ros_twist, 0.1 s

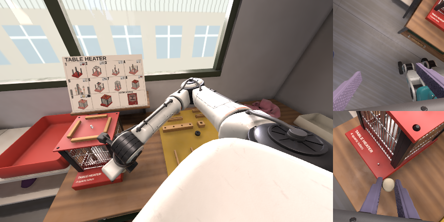R 418 -130 114, 42 3 -91, 8 -100 0, 29. L 379 330 474, 0 0 -100, 0 -100 0, 128. Base. Head -51 37. Camera 125 -68 589, 50 -62 -60, -78 -63 0

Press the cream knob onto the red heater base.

right_twist: {linear: {x: 0.131, y: 0.116, z: -0.040}, angular: {x: 0.02, y: 0.03, z: -0.03}}
right_gripper: {position: 0.000}
left_twist: {linear: {x: 0.000, y: 0.000, z: 0.000}, angular: {x: 0.00, y: 0.00, z: 0.00}}
left_gripper: {position: 0.128}
cmd_vel: {linear: {x: 0.000, y: 0.000}, angular: {z: 0.00}}
head: {pan: 0.00, tilt: 0.00}
